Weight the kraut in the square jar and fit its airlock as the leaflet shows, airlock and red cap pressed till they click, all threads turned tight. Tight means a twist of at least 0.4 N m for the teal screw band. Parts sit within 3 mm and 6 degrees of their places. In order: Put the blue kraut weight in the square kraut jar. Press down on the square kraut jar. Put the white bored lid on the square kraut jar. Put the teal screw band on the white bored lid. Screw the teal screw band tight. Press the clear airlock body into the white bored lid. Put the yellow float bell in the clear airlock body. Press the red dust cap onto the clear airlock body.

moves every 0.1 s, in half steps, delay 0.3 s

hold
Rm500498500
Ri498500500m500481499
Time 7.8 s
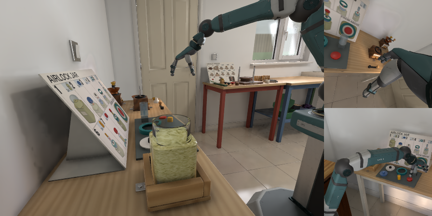C517 R533511454500600500410500543096t515488623i521606624m504606625e640452407

Ri496500500m500456485
Ri495500500m501444462
Ri496500500m502457456
Rm502480467
hold
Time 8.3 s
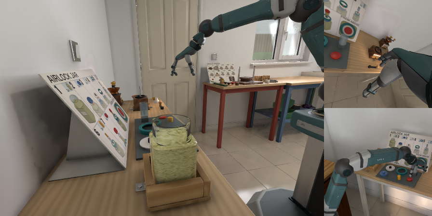C517 R533511454500600500410500543087t515488623i519605624m504575619e640452407

Rm501498493
Rt500501501i500498501m500500495
R498504486498500502500t500511501i500483501
R497512466497502505500t500512501i500484501
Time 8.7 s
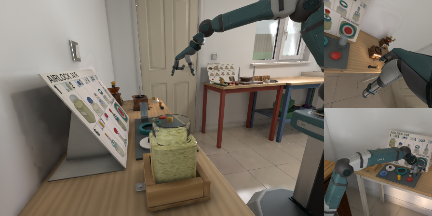C517 R533511454500600500410500543072t515488623i516605624m506544579e640452407

R496518444493504507500t500513501i500487500
R493524426489504510500t500509501i500489500
R489530413487504510500i499487500
R488534405485504510500t500503498i500487500
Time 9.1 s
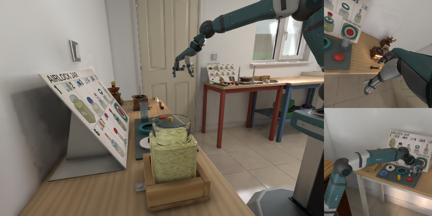C517 R532513449498600498410499544056t515496624i516590625m506544574e641451406

R488536401483504510500t500507499i500490500
R489536398483504510500t500510500i500495500
R489536398483504510500t500511500i500497500
R487538399483502510500t500511500
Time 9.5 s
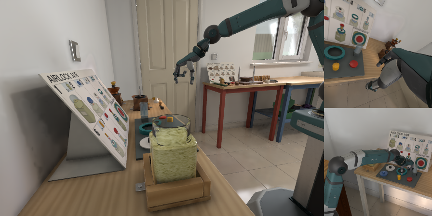C517 R530519430490599488412496547040t515505625i515576625m506544574e644449401

R488538401481502511500t500499500i500498500
R488538401481502509500t500507499i501489498m500500499
R488540401481502507500t500504500i500499500m500499500
R488542401481502507500
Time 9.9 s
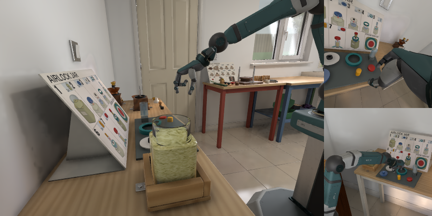C517 R527528408482595477413495549026t515517625i515573625m506544574e645448396

R489538411481502507500t500506499i500499500
R489536423483502507500t500501500i500503500
R489530441486502504500m500501500
R494524456490500503500i499503500
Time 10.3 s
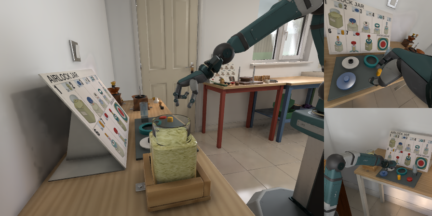C517 R524536387476590464414498551021t515521624i516570625m506543574e641450392

R496516472494500503500
R498510484496500501500
R499506492
hold
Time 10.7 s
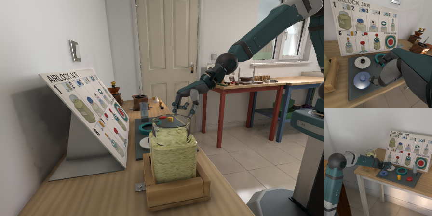C517 R522542375473586456415499552021t515522624i515572625m506544574e637452389

hold
R500500500
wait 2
R495516493
R490532483498498500500
R487542478
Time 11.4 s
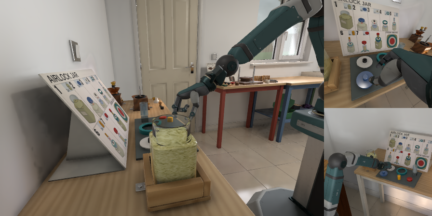C517 R521543374472585455415500553021t515522624i515572625m506544574e636452389

R486544476500496500500
R487540480500496502500
R490532483
R494522487500498500500
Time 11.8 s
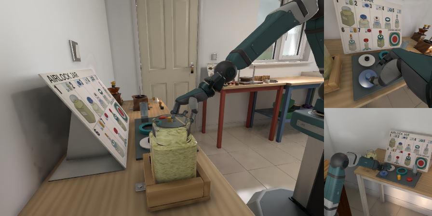C517 R519549371473585454414501552021t515522624i515572625m506544574e631455388

R497514490
R499506496
R500502500
hold
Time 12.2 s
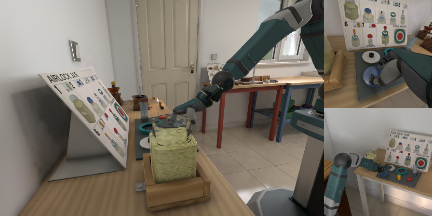C517 R517557366474585454413500549021t515522624i515572625m506544574e625459386

hold
Rt500506500i500496500
hold
hold
Rt500504500i500496500
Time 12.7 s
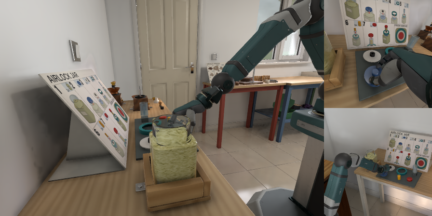C517 R517557366474585454413500549021t515522624i515572625m506544574e625459386

Rt500504500i500496500
Rt500504500
Rt500499500i500496500
Ri500496500
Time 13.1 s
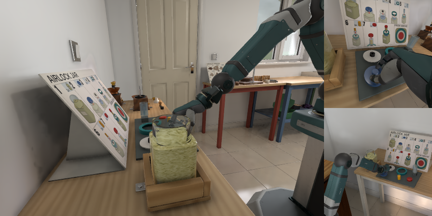C517 R517557366474585454413500549013t515528624i515567625m506544574e625459386

Ri500496500
Rt500505499i500498499m500500499
Rt500508499i500497499m500500497
hold
R500488500i501496499m500500497
R500466498t500505499m500500497
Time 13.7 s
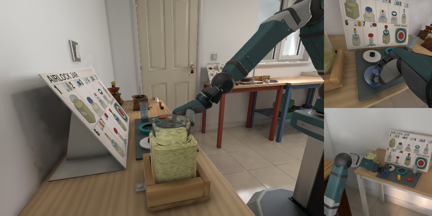C517 R517557366474585454413500549010t515528624i515562625m506544574e625459386

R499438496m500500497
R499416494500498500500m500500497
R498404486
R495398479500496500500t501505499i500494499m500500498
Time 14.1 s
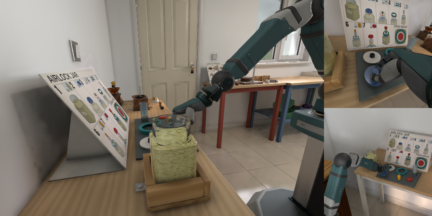C517 R517552366474585454413500549008t515531625i516563625m506544570e629456386

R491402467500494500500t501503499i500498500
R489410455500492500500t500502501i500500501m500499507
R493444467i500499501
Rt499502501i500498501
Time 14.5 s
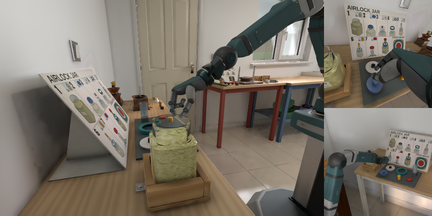C517 R516531363475585453412500547001t515535624i516559624m506544567e636452386

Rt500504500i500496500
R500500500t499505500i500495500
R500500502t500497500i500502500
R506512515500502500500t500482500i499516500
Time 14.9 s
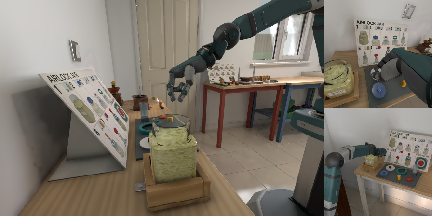C517 R515521357476585452410500545000t515537625i516558625m506543574e637451385

R513528533500506500500
R517544548500508500500i499513500
R520556558500510500500
R518560554500508500500
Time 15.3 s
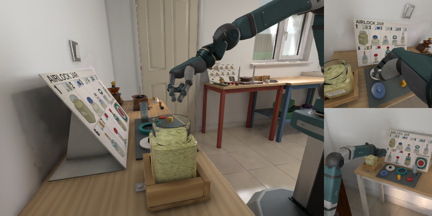C517 R515523359476585453411500545000t515535625i516559626m506543574e638451385

R515558546502508500500
R509550531
R503538518
R501526506500502500500
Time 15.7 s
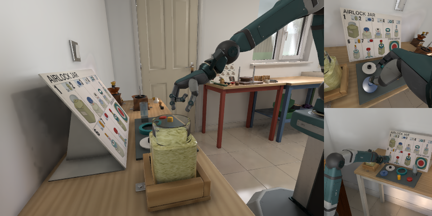C517 R520535371473585454414500551021t515522624i515571626m506543574e638451388

R498516500
R498506500500500500500
hold
hold
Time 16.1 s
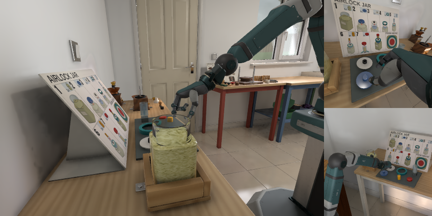C517 R520543374472585455415500553021t515521624i515572626m506543574e635453389

hold
hold
R497514490500498500500
R491530483
R487542478500496500500
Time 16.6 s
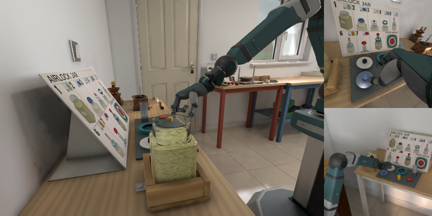C517 R520543374472585455415500553021t515521624i515572626m506543574e635453389

R486544474500496500500
R489540477500496500500
R491532483
R494522487500498500500
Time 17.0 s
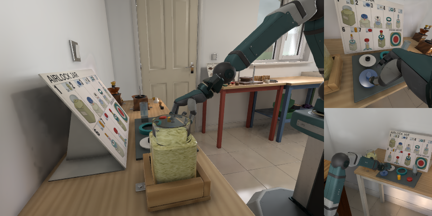C517 R518550370473585455414500551021t515521624i515572626m506543574e631455388

R495514491
hold
R500502500
hold
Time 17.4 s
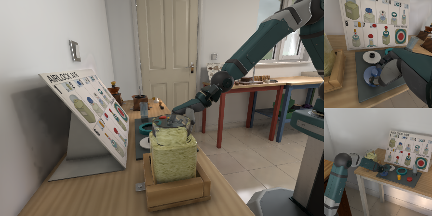C517 R516557366474585454413500549021t515521624i515572626m506543574e625459386

hold
Rt500506500i500494500
hold
Rt500506500i500494500
Rt500505500i500494500
Rt500504500i500494500
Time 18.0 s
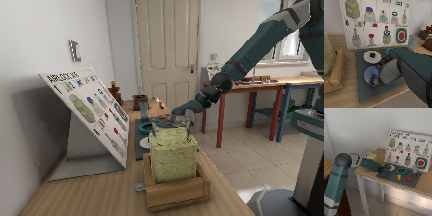C517 R516557366474585454413500549020t515522624i515571626m506543574e625459386

Rt500504500i501494500
Rt500501500i500498500
Rt500504499i501494498m500500499
Rt500508498i501491497m500500497
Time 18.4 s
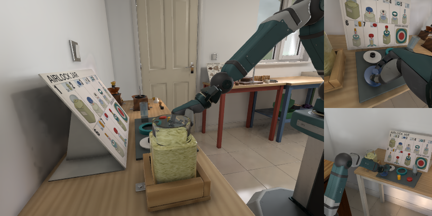C517 R516557366474585454413500549009t515529625i515563626m506543574e625459386

Rt501510497i502490497
R500488500t501511497i502490497m500500497
R500466498m500500497
R499440496i501490497m500500497
R499418494500498500500m500500497
R498404488
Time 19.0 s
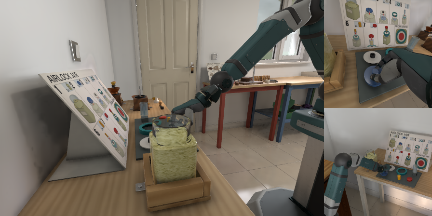C517 R516555366474585454413500549007t515530624i516561626m507543571e625459386

R497398478500496500500m500500497
R493398467500494500500
R489404453500492500500
R487414439500490500500m500500497
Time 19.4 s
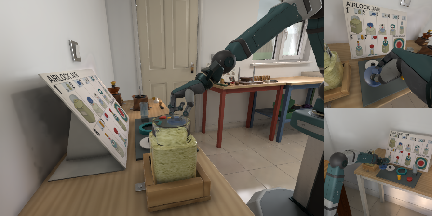C517 R516534363475585453412500547007t515530624i515561626m507543568e634453386

R485426425500488500500
R481446412500486500500
R479468400500484500500m500501498
R480488402500486502500
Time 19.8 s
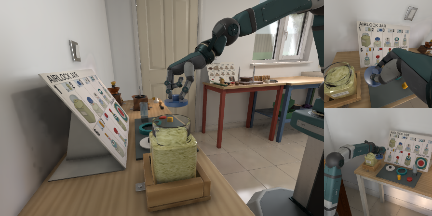C517 R513515351479585452409500541007t515530624i515561626m507544564e636452383

R484504415498488502500
R489516435498492500500
R491520455498494500500
R496518472
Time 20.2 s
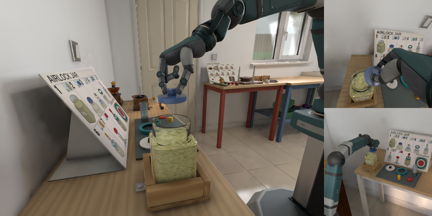C517 R509511333483585450405500532008t515530624i515561626m507544563e631456378

R500514488500498502500
R501508496
hold
R500500500
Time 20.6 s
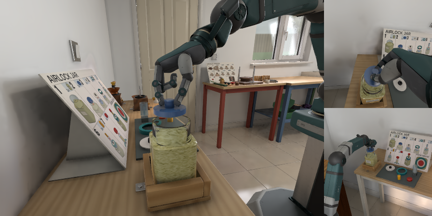C517 R507515324486585449404500528008t515530624i515561626m507545562e626460374

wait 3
R502512502
R503526504500502498500
R500536502
R500540502500500500500
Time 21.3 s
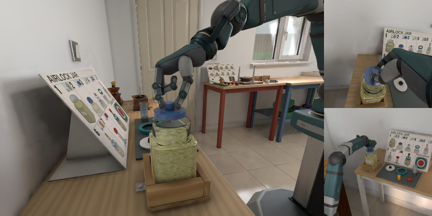C517 R507516324485585449404500527008t515530624i515561626m507545562e626460374

R500536500
R500526500
R500518500
R502512502
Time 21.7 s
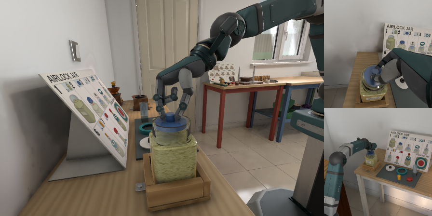C517 R508524324486585449404500528008t515530624i515561626m507545562e625461374

R502506502
hold
hold
Rt501505499i501495499
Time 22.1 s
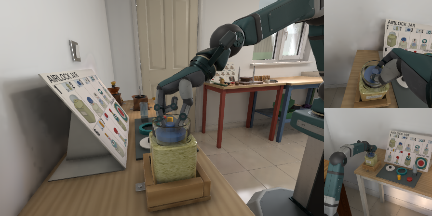C517 R508528324486585449404500528008t515530624i515561626m507545562e624462373

Rt500501500i500499500
R500500500t500498500i500502500
Rt500496500i500504500
hold
hold
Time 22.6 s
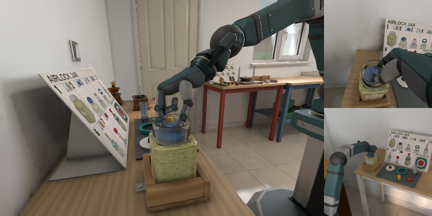C517 R508529324486585449404500528009t515529625i515562626m507545562e624461373

Rt500499500i499503500m500500501
hold
Rt500499500i499504500
Rt500499500
Ri500505500
Ri499505500
hold
R498488500t499490500i499513500m500500502
R498468500t499489500i499515500m500499508
R497448510500502500500t499492500i499515500m500499509
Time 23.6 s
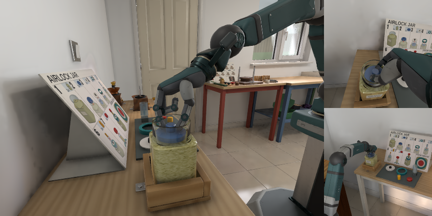C517 R508528324486585449404500528011t516528624i516564625m507545563e624461373

R494434525500504500500t500499500i500505500
R491450550502506500500i500497500m499500504
R485486575502510500500i501494500
R481520590502512498500
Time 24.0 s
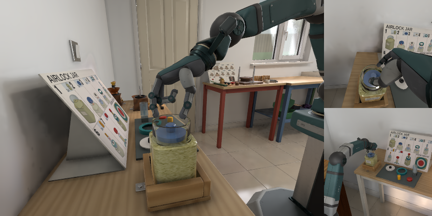C517 R507518327485585450404500529028t515519624i514579625m507543572e626460375

R481540592502514498500m500500501
R482552587502512500500
R482558585502512500500
R482564582502512500500
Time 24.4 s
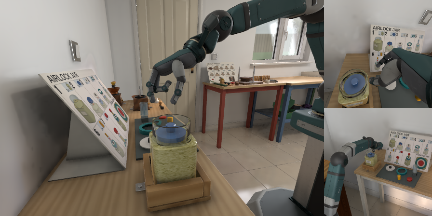C517 R504519342482586452407501536024t515520624i515574625m506543573e626459379

R481566578502510500500
R482564569504508499500
R484558557502508500500
R488548542
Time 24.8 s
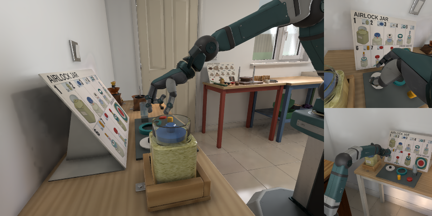C517 R500532360478586455411500545023t515520624i515574625m506543574e623461384

R492536527502504500500
R494524515
R497518507
R498510502
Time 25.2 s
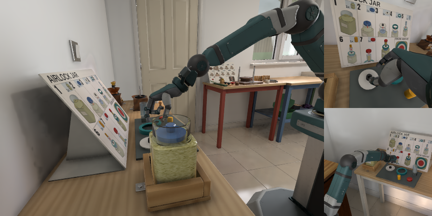C517 R497544371476587457413500549023t515520624i515574625m506543574e617465387

hold
hold
hold
hold
